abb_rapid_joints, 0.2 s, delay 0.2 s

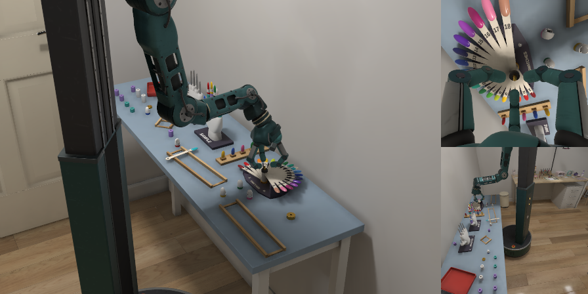R joints -49 5 82 -38 -70 -110, 360 227 853, 0 -1 -100, -98 22 -1, 34, tips 0 -25 137, 22 13 137, -22 13 137. Torso joints 837. Base. Camera 444 -1397 1870, -12 85 -50, 99 14 -1
MoveAbsJ [-49.2,4.7,81.9,-37.6,-69.6,-110.2], vmax, fine, tool0;
g_MoveTo 33.6;
Set_thumb [0.0,-24.7,136.8];
Set_index [21.8,12.6,136.8];
Set_middle [-21.9,12.7,137.0];
Set_torso [837.1];
Set_base [0.0,0.0,0.0];

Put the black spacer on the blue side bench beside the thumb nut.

MoveAbsJ [-49.7,5.9,74.7,-38.6,-64.7,-106.4], vmax, fine, tool0;
g_MoveTo 33.8;
Set_thumb [0.0,-24.6,136.8];
Set_index [22.2,13.1,137.0];
Set_middle [-22.3,13.2,137.1];
Set_base [0.2,0.0,0.0];
